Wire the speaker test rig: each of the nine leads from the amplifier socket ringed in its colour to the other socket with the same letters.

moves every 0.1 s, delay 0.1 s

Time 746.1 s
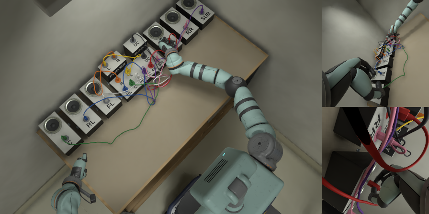C571 R510836460537537585408499540004t512527590i516549592m505538553e579801379 L428800298501597526496526404013t514478590i514443591m505463562e446757195

R503489500t500497500i500503500
R503487500t500497500
R502488499t500499500i500502499
R502493499
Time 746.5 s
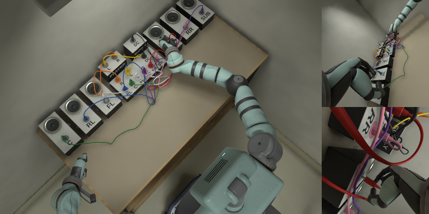C571 R511833460537537585408499540009t512524590i516553592m505538553e580800380 L428800298501597526496526404013t514478590i514443591m505463562e446757195

Rt501501501i499502500m500499504
R501498499m500500505
Rt501500500m500500505
Rt502502500i500497500m500499507
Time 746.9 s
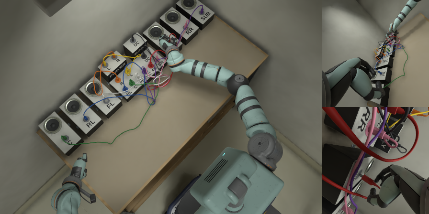C571 R511831460537537585408499540009t513524590i515554592m505538556e581799380 L428800298501597526496526404013t514478590i514443591m505463562e446757195

Rt501505500i500495500
Rt501504500
Ri501495500
Rt500502500i500495500
